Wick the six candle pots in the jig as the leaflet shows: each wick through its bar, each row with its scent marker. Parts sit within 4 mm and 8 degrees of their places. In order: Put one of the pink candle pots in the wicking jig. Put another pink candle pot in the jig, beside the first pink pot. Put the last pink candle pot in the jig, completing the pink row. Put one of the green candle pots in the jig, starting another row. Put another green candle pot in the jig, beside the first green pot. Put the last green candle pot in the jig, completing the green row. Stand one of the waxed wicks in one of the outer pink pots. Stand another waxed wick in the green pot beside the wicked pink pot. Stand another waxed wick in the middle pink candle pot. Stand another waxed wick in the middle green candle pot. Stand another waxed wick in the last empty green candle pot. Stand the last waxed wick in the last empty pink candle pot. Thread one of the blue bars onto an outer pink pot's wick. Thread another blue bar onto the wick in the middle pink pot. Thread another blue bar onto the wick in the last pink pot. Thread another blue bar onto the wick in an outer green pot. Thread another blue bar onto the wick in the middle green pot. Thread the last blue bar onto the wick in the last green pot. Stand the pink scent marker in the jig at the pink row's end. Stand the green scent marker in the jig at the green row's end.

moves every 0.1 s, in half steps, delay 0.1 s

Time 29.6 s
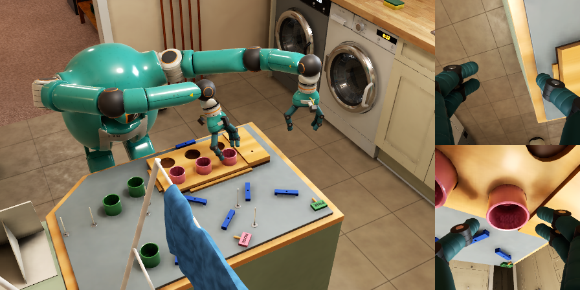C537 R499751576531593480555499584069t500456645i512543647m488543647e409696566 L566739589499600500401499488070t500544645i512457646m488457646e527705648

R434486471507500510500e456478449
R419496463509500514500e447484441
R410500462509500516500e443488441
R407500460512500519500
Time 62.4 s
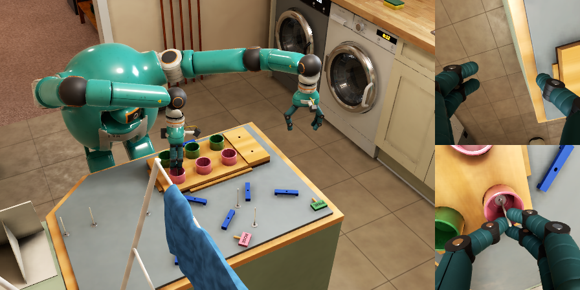C537 R456751554494597478522480405000t500493645i512507647m488503647e388678552 L565739589500600500401500488069t500544645i512457646m488457646e527705648

R500498500t500498500i500502500m500502500 L454500450501508496500t500488500i500512500m500512500
R500494500t500497500i500503500m500503500 L442500437500510494500t500488500i500512500m500512500
R500484500t500496500i500505500m500505500 L431500428500514494500t500488500i500512500m500512500e492498461
R500472500t500492500i500508500m500510500 L427500423501516491500t500488500i500512500m500512500e486490456
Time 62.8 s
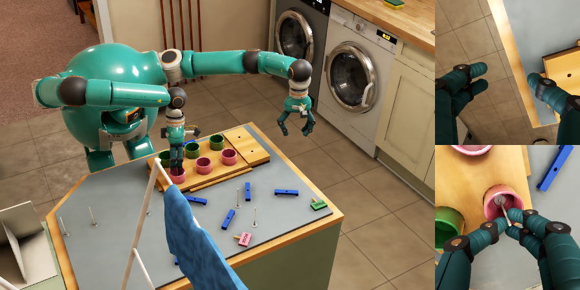C537 R456750554494597478522480404000t500491645i512509647m488505647e388677552 L555739578503600500400503494041t500530645i512471646m488471646e526706642

R500456500t500490500i500509500m500513500 L424500421501516489500t500498500i500501500m500501500
R496450495 L424500421501518491500t500498500i500501500m500501500e479492442
R483460472 L424500421501518491500t500499500i500500501m500501500e475486441
R464480447 L426502421501518489500t500497500i500503500
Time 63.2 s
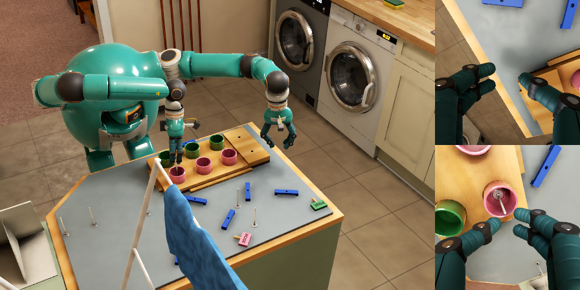C537 R455741553494597478522480405019t500482645i512517647m488517647e384674553 L539739561511599500401511507029t500523646i512477646m488477647e521703629

R449496426499500498500m500501500e443496466 L424504420503520489500
R443504415e434498465 L424506420503518491500
R440506412497500497500 L426508421503516491500t500498500i500502500m500501500
R441510414497500497500 L427510423503516491500t500499500i500502500m500502500
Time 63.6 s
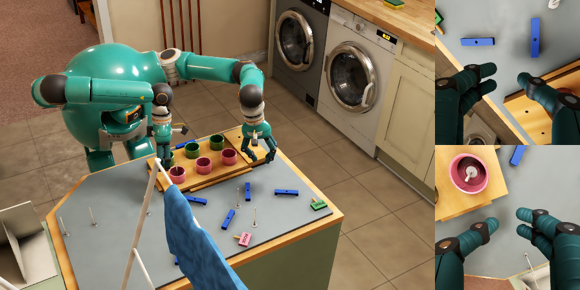C537 R444740537496597477521479405021t500481645i512518647m488519647e371674545 L522740543518598500404518521024t500521645i512479647m488479646e512703613

R448516424 L434514431501514491500t500498500i500501500m500501500
R456520436499500498500 L446516442500510494500t500500501i500501500m500502500
R472522459 L464520461501506496500t500501500i500501500m500501500
R484520478 L480518477499504498500t500501500
